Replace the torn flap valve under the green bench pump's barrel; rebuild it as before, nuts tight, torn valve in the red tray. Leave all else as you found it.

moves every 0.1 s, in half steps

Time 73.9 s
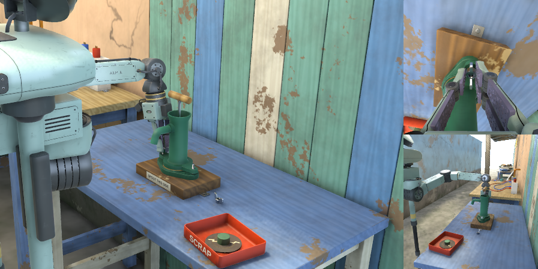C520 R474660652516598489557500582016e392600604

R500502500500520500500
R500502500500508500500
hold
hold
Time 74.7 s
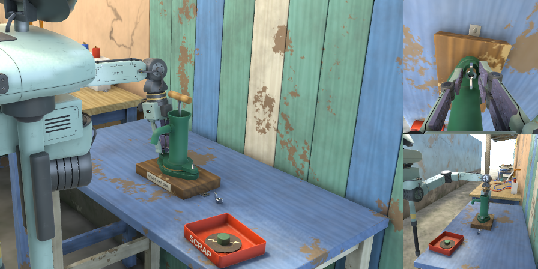C520 R474660653515598488565500576031e393601605

hold
hold
hold
hold
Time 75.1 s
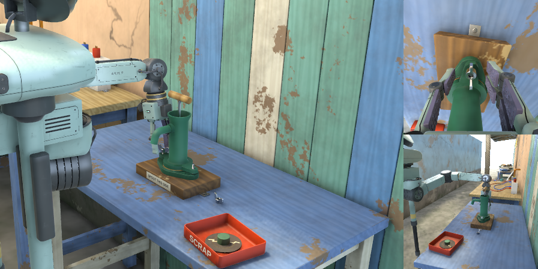C520 R474660653515598488565500576053e393601605

R494498513496498498500
R480496537491494489500
R483496550490494487500e511520510
R505500544e529510513
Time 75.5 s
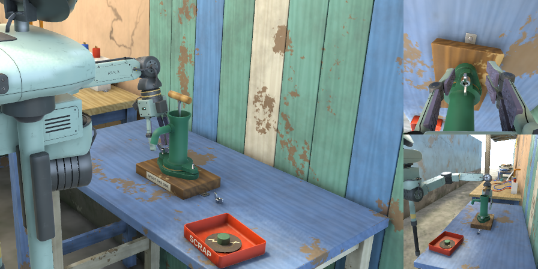C520 R471659659521596483562500578053e394605606

R528500539e548504518
R533500541
R545500520
R561502478
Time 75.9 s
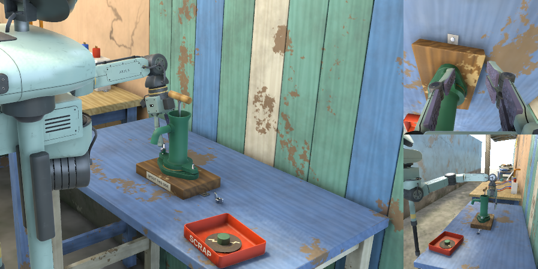C520 R478659666521596482562501578053e405606610

R553502445e495490496
R523500437e470486488
R486500445e450490483
R459500455e438494479
